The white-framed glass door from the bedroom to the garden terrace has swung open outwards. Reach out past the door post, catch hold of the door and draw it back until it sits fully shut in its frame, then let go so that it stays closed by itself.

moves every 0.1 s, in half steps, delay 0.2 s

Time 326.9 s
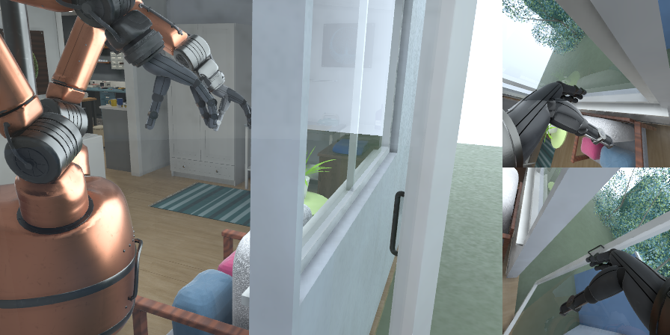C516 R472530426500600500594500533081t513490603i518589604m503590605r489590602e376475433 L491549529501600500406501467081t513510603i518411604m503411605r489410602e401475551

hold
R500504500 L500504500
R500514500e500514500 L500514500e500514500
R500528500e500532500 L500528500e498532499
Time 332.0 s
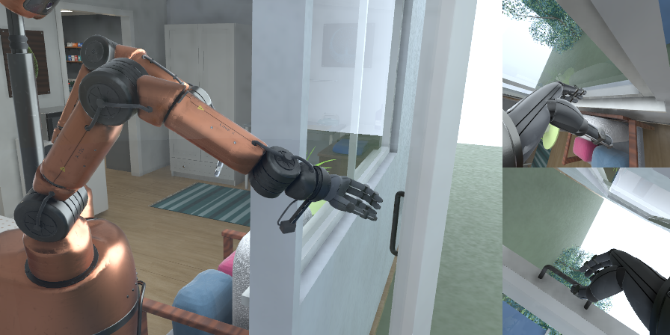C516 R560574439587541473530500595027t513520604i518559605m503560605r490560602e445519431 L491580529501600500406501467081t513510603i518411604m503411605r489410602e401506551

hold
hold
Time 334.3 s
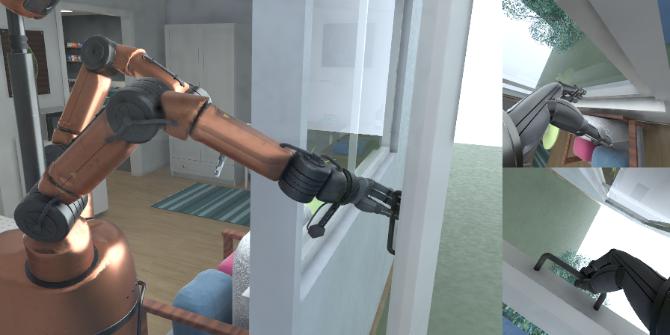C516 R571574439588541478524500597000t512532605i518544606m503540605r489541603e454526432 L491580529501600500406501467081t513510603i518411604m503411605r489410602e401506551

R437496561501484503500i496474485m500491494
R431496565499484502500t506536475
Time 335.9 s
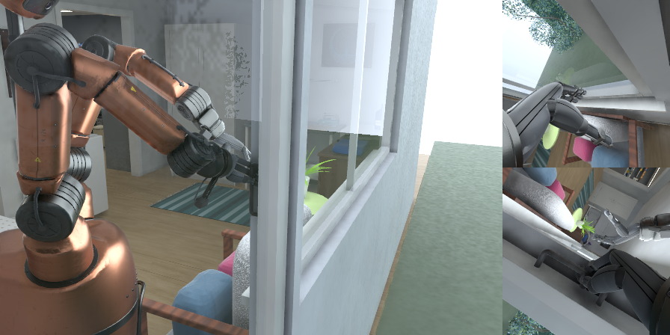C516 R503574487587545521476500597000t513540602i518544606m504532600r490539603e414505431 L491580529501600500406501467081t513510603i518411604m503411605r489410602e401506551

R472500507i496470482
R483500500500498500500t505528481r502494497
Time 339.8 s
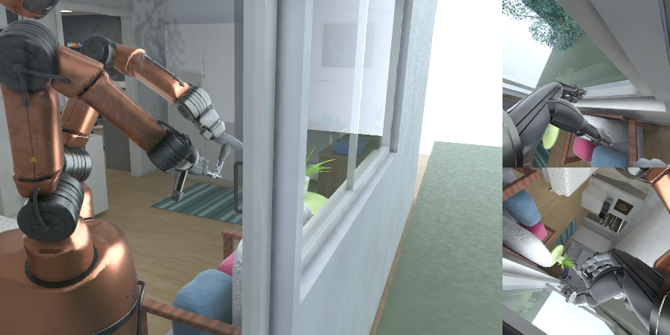C516 R477574505571546554439500579055t513505604i518573605m503573605r490574602e409504431 L491580529501600500406501467081t513510603i518411604m503411605r489410602e401506551

hold
hold
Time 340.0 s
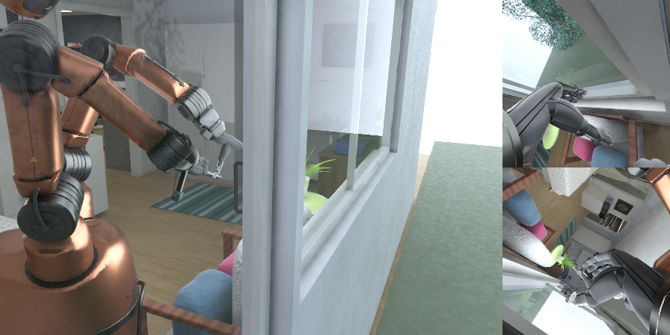C516 R477574505571546554439500579055t513505604i518573605m503573605r490574602e409504431 L491580529501600500406501467081t513510603i518411604m503411605r489410602e401506551

done
